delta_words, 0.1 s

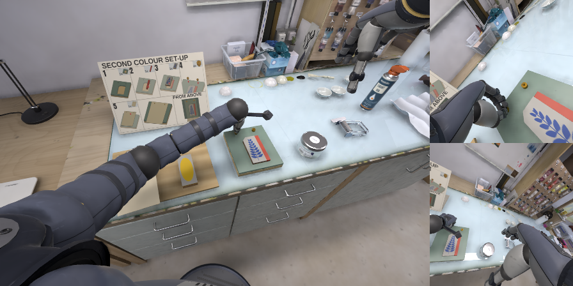R 272 197 355, 0 100 0, 26 0 97, 96, tips 15 -12 123, 21 106 124, 4 106 125, -13 107 122, -28 104 102. L 93 564 536, 0 100 0, -12 0 -99, 0, tips 16 -42 123, 24 -55 125, 6 -54 124, -10 -40 63, -21 -39 57. Base. Camera 619, 0 77 64, 100 0 0

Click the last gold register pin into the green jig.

R right 0 L left 1 down 8 near 1 cw 9 open 3t500507501i500502501m500502502r500500503l500500502 B500500500
